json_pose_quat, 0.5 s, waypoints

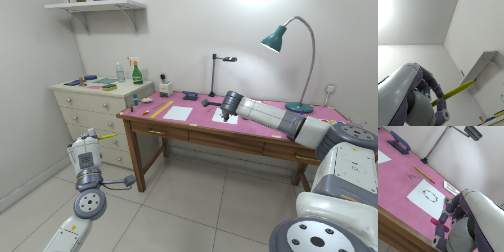R 522 -683 94, 22 -32 -92, 51 -77 39, 0, tips 18 36 106, 19 54 108, 7 45 63, -10 43 56, -22 42 51. L 676 -143 140, 93 -34 -12, -12 2 -99, 0, tips 18 -37 106, 19 -52 108, 7 -45 63, -10 -43 56, -22 -42 51. Base. Head -43 29. Camera 117 -62 441, 64 -60 -48, -68 -73 0
{"right": {"position": [0.522, -0.683, 0.094], "rotation": [0.190, 0.938, 0.283, 0.060], "gripper": 0.000, "thumb": [0.018, 0.036, 0.106], "index": [0.019, 0.054, 0.108], "middle": [0.007, 0.045, 0.063], "ring": [-0.010, 0.043, 0.056], "little": [-0.022, 0.042, 0.051]}, "left": {"position": [0.676, -0.143, 0.140], "rotation": [0.376, -0.436, 0.608, -0.546], "gripper": 0.000, "thumb": [0.018, -0.037, 0.106], "index": [0.019, -0.052, 0.108], "middle": [0.007, -0.045, 0.063], "ring": [-0.010, -0.043, 0.056], "little": [-0.022, -0.042, 0.051]}, "base": [0.000, 0.000, 0.000], "head": [-0.747, 0.501]}

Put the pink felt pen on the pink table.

{"right": {"position": [0.536, -0.767, 0.039], "rotation": [0.044, 0.966, 0.256, 0.011], "thumb": [0.019, 0.049, 0.101], "index": [0.023, 0.038, 0.094], "middle": [0.007, 0.045, 0.064], "ring": [-0.011, 0.043, 0.056], "little": [-0.021, 0.042, 0.051]}, "left": {"position": [0.676, -0.144, 0.140], "thumb": [0.021, -0.058, 0.092], "index": [0.024, -0.031, 0.090], "middle": [0.007, -0.045, 0.062], "ring": [-0.011, -0.042, 0.057]}, "head": [-0.745, 0.501]}
